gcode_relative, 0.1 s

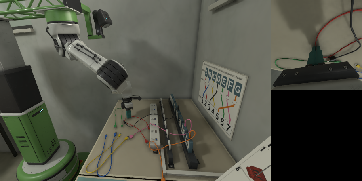R 602 91 17, 0 0 -100, 43 -90 0, 2. Base. Camera 751 -680 514, -10 93 -36, 99 9 -6

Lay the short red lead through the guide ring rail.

G91 G1 X3.3 Y17.0 Z1.6 A0.1 B0.0 C-1.3 S0.0
